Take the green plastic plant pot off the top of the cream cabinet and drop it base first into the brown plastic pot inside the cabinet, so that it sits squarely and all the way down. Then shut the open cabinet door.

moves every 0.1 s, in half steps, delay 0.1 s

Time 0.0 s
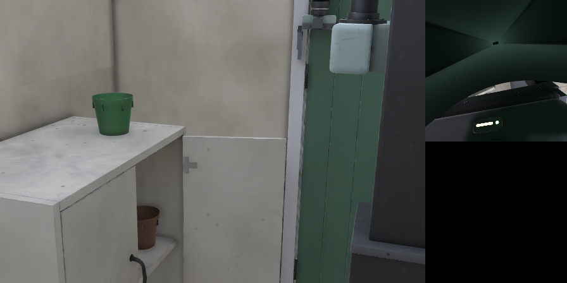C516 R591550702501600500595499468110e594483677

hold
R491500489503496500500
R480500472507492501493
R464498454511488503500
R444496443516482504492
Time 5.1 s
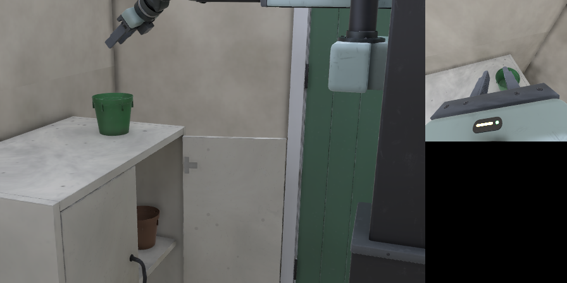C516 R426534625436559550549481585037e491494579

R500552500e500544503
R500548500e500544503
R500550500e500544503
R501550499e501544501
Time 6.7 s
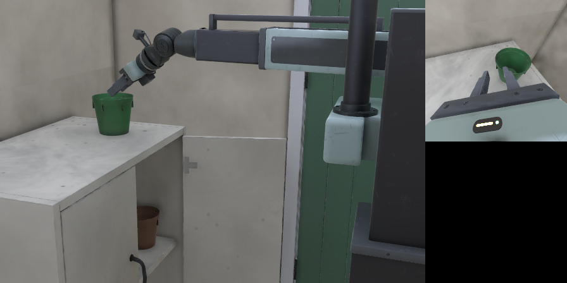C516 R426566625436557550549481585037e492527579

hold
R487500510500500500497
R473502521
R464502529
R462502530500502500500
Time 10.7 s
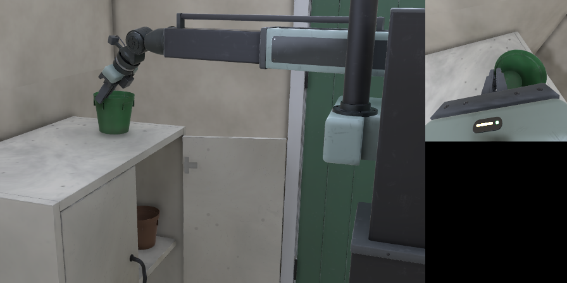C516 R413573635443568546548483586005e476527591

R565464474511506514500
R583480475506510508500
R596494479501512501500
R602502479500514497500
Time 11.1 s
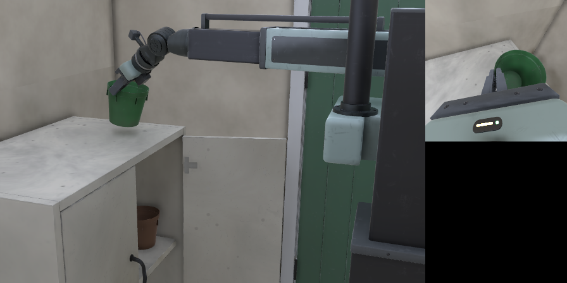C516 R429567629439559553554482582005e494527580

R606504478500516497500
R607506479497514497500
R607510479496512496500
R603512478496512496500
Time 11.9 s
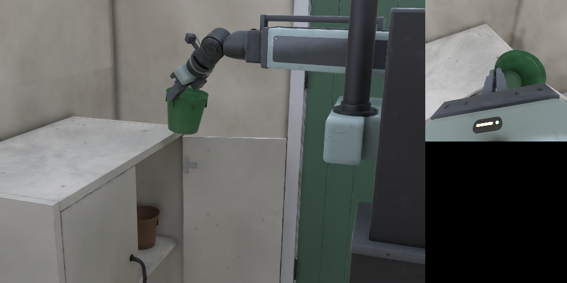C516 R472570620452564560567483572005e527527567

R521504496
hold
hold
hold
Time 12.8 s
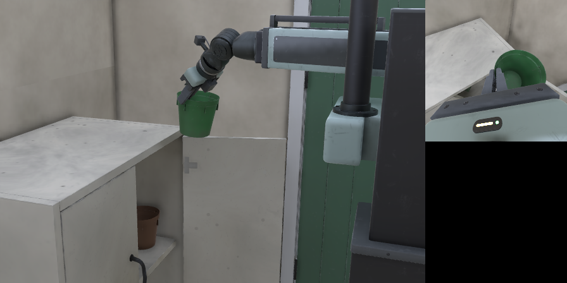C516 R476573619454566560568482571005e528529566

R500530500e501532499
R500536500e500536500
R500544500e499540501
R500552500e497544503
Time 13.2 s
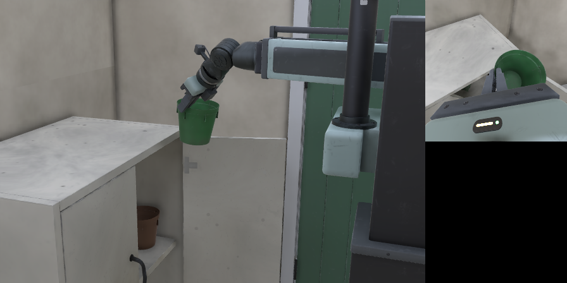C516 R476580619454566560568482571005e528537566

R501554499e497544503
R501554499e497544503
R500548500e500544500
R500548500e500544500
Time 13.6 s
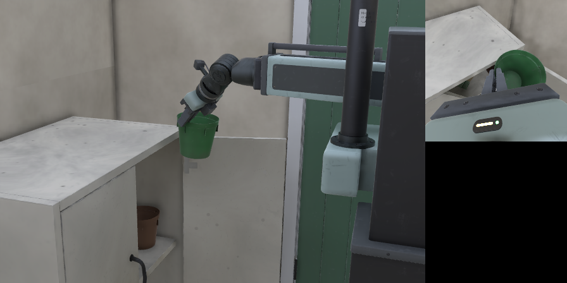C516 R476591619455567559568483572005e528547567

R500546500e500544500
R500550500e499544501
R500550500e499544501
R503548500e500544500
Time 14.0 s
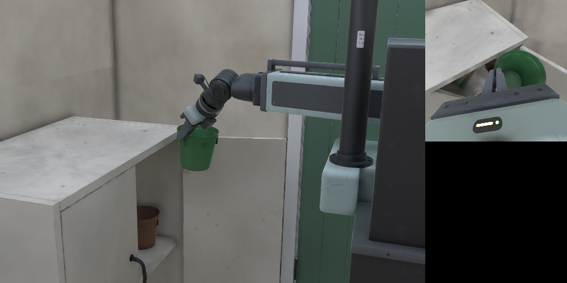C516 R476601619455567559568483572005e528557567

R503548500e500542500
R500548500e499544501
R500550500e499542501
R500546500e500544500
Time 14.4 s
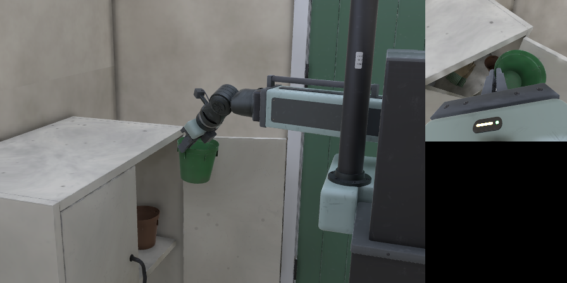C516 R476610619455567559568483572005e528565567

R500546500e500544500
R500548500e500544500
R500548500e500544500
R500548500e500544500
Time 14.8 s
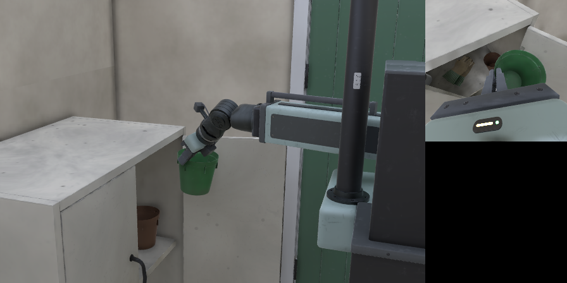C516 R476621620455567559568483572005e528577567

R501548499e500544500
R501548499e500542500
R500550500e499544501
R500548500e499542501
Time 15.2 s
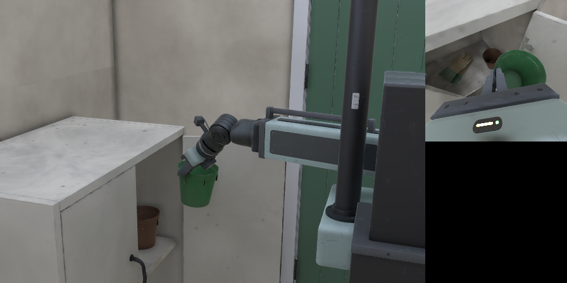C516 R476631619455567559568483572005e528587567

R500548500e500542500
R500548500e500542500
R500548500e500544500
R500548500e500544500
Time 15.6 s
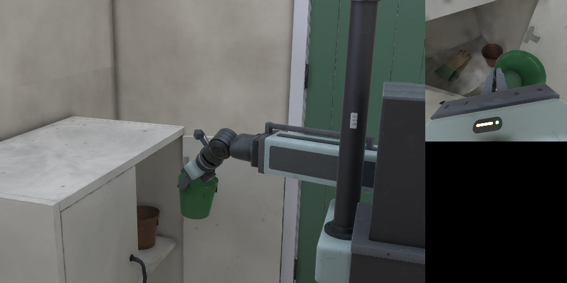C516 R476641619455567559568483572005e528597567

R500546500e500544500
R501548499e500544500
R501548499e500544500
R500544500e501544499
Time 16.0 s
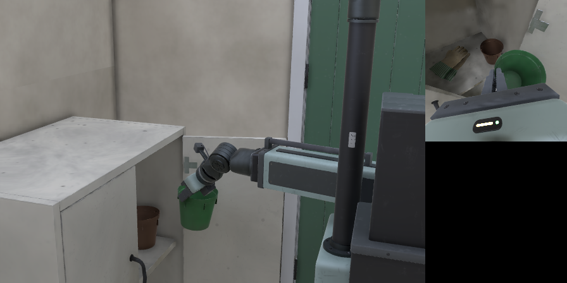C516 R476651619455567559568483572005e528607566

R500536500e503544497
R500528500e503534497
R500520500e501522499
R500510500e500512500
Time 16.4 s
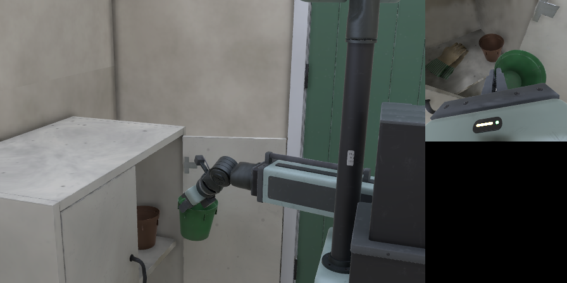C516 R476658619454566560568482571005e528614566

Re500504500
hold
hold
hold
R486494506504494501500
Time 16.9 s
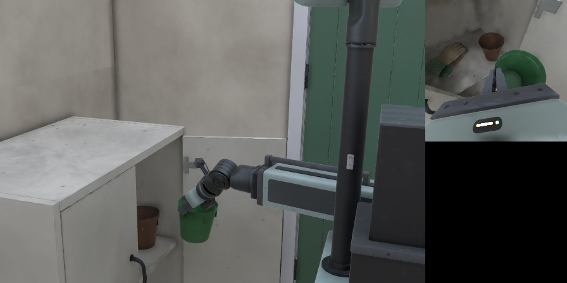C516 R476659619454566560568482571005e528615566

R470488510506486503500
R455484515509478506500
R442478516510472507500
R437476519511468508500
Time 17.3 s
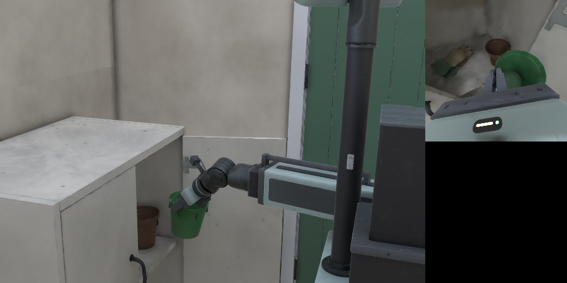C516 R466656622443561555556480580005e526615571

R437474519510468510500
R441472523510468510500
R447472529510468510500
R452474537510470510500
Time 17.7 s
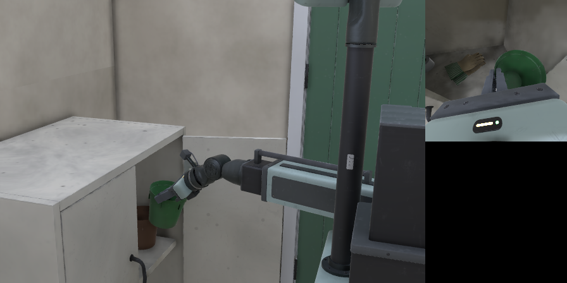C516 R453651627427553542536478590005e522615583

R461476546507472510500
R468480550506474508500
R474484550506476506500
R481490543504482504500
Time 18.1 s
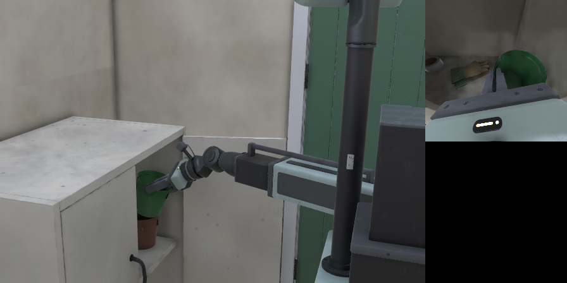C516 R445647637417548528519476595005e520615601

R488494533503486503500
R495496517
hold
R500498500
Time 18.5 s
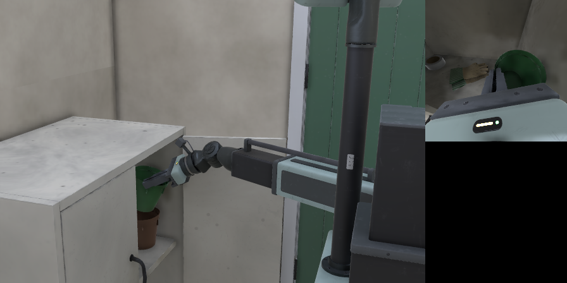C516 R444647642415547524513475596005e519615608

hold
R500500500
R496510499500498494500
R490520499498498490500
R489526500497500489500
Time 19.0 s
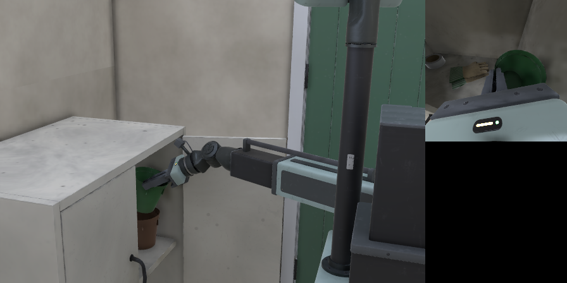C516 R442649642416550523511475596005e517615609

R489526503498500487500
R489526503498500487500
R487526504498500487500
R487524504497500489500
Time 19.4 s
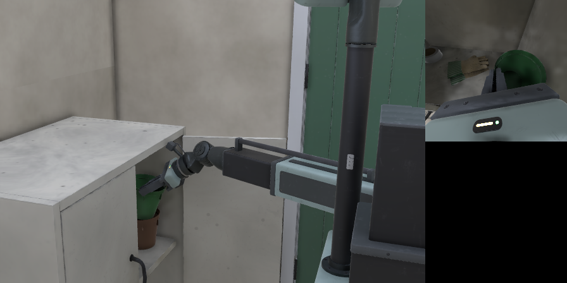C516 R440655642422559522509476597005e511615611

R487524504497500489500
R489524503498500487500
R490524502498500487500
R490524502496500487500
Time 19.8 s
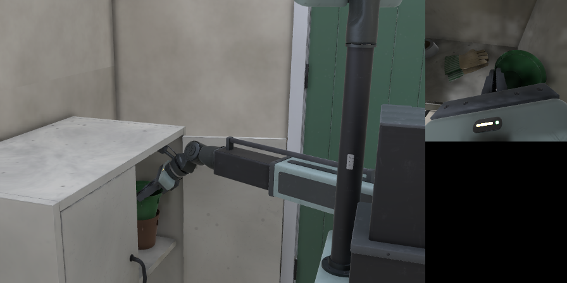C516 R437660643428567520507478597005e504615613

R489522503496500487500
R492520503497500489500
R493516501498500490500
hold
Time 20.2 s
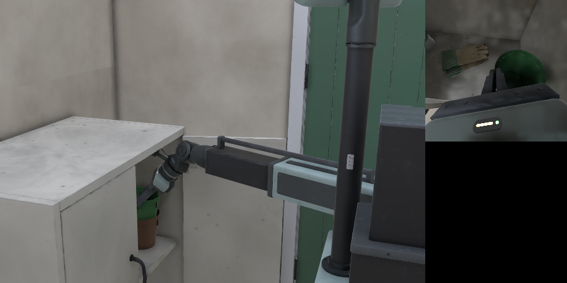C516 R435665644435573518505481598005e498615615

hold
hold
R500504500
R500516500e501518501
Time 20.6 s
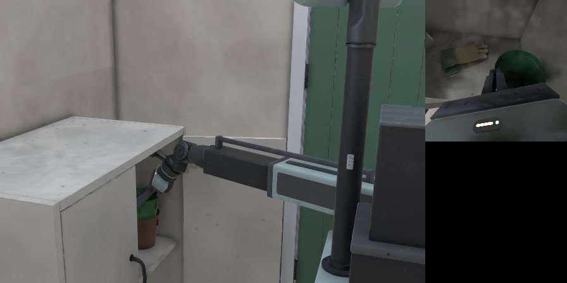C516 R435665644435574518505480598005e498616615

R500530500e501530501
R500532500e501534501
R500524500e500524500
hold
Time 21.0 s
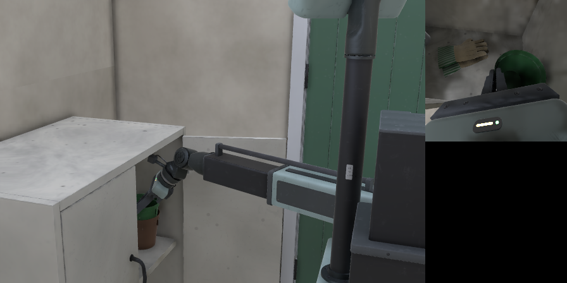C516 R435671644435574518505480598005e498622615

hold
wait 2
R500500500500500500525
hold
hold
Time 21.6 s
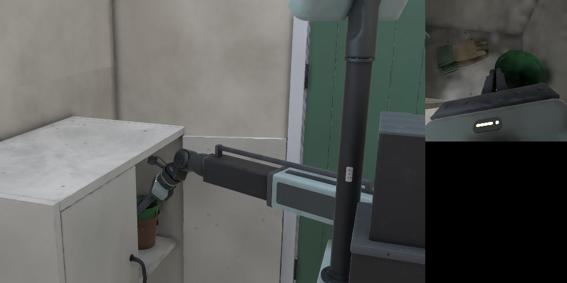C516 R435672644435574518505481598005e498622615

hold
hold
hold
R500498500
R500490500500500506500
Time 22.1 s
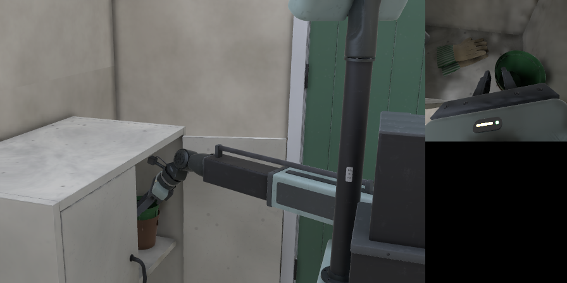C516 R435671644435574518505481598030e498622615

R501478499503500511500
R504470499506500517500
R504464501506500520500
R508462500506500520500
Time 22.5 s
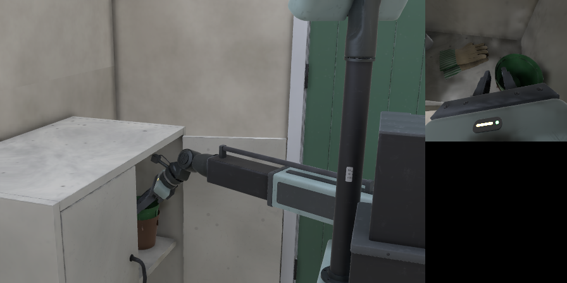C516 R435667644428567520507479597030e503622613

R517462497503502520500
R541472492499506516500
R566488487493510507500
R586498484489512503500
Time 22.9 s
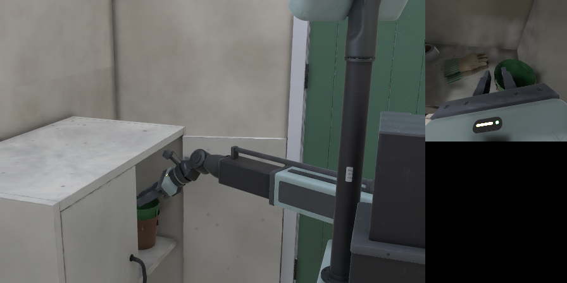C516 R442660642421557523513479597030e515622609

R599502485486514503500
R605502488484514502500
R603504489484514502500
R598504492486514503500
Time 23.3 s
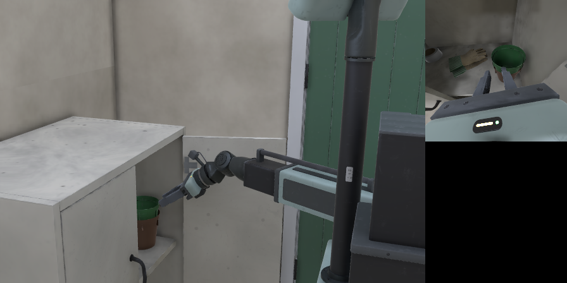C516 R464660639422558525523490597030e536621603

R588504493487514504500
R569504495490510504500
R548502497493508501500
R525502500
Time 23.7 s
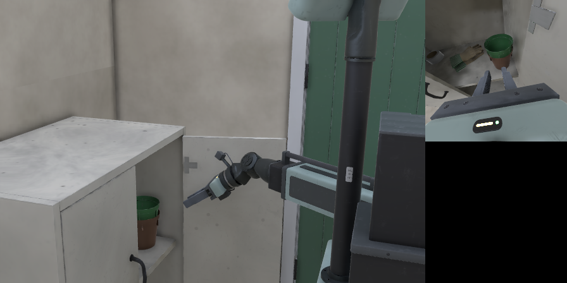C516 R481661638423558527532499595030e550622600

R508502500
hold
hold
R500498500
R500492500e500492500
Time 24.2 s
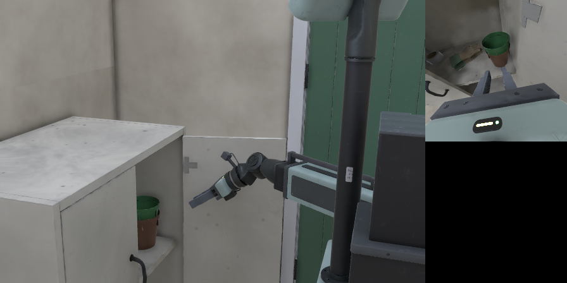C516 R483661638423558527533500594030e550622600

R500482500e499482501
R500472500e499472501
R500464500e500464500
R500454500e503460500
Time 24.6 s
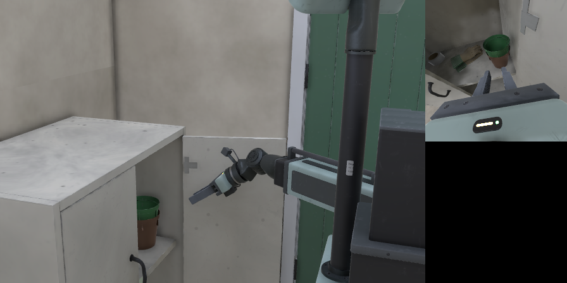C516 R483655638423558527533500594030e550616600

R500446500e504456499
R500446500e504456499
R500448500e503456500
R500450500e503458500
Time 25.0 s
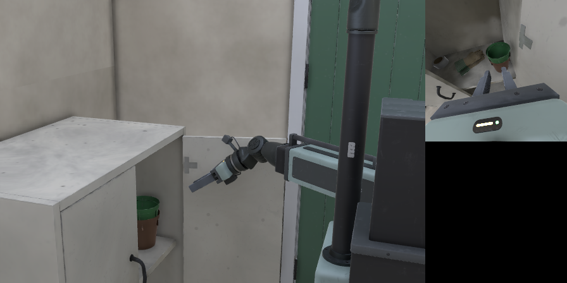C516 R483645638422557527533500594030e551606599

R500450500e501456501
R500452500e501456501
R500450500e503456500
R500450500e503456500
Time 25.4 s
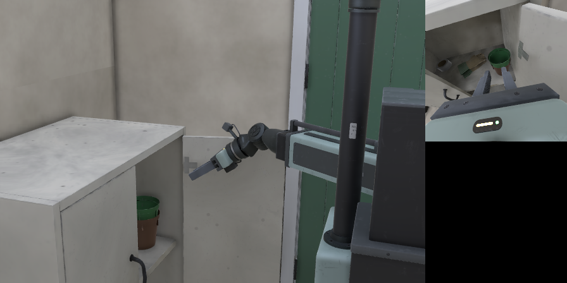C516 R483636638422557527533500594030e551599599

R500450500e503458500
R500450500e501456501
R500452500e500456500
R500450500e501456501
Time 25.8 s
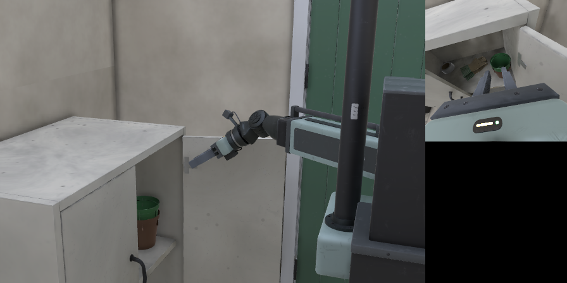C516 R483625638422557527533500594030e551586599

R500452500e501456501
R500452500e501456501
R500450500e503456500
R500450500e503456500
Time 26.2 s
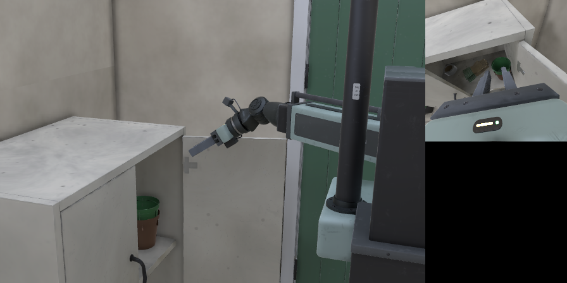C516 R483614638422557527533500594030e551576599

R500452500e501456501
R500452500e500456500
R500458500e499456501
R500468500e497460503
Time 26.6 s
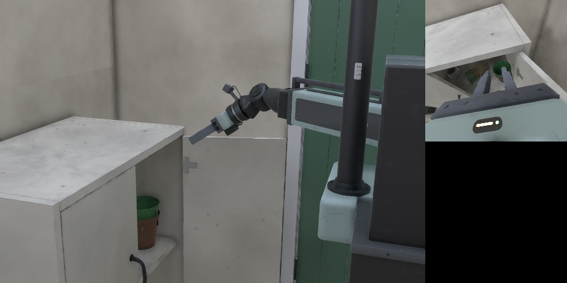C516 R484605638423558527533500594030e551566600

R500478500499500499500e499474501
R500490500e500490500
hold
hold
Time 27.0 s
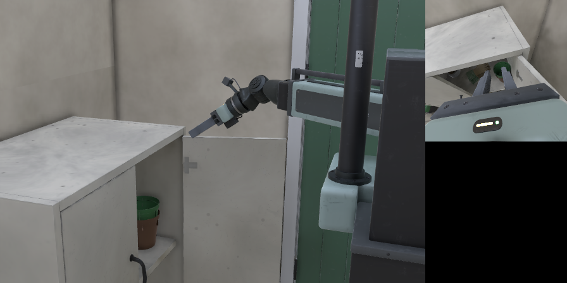C516 R483602638423558527533500594030e550563600

R516500515
R534500534500498500500
R551500550500496500500
R564502563500496497500
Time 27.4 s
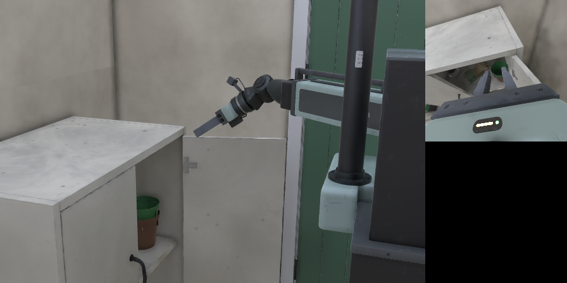C516 R490602645423558526532500595030e556563606

R574502570500496497500
R576502571500496497500
R574502573499496499500
R576502574499496499500
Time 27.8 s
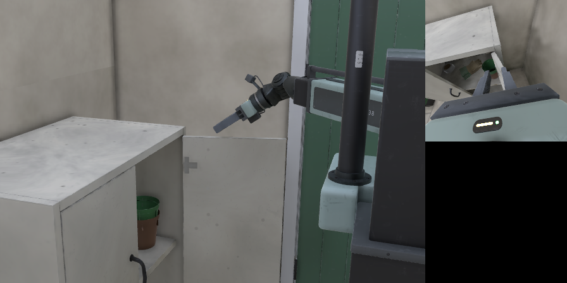C516 R507603660423559523528500596030e569563622

R573502571500496497500
R567504566500496497500
R561512557499496493500
R554520548498498487500
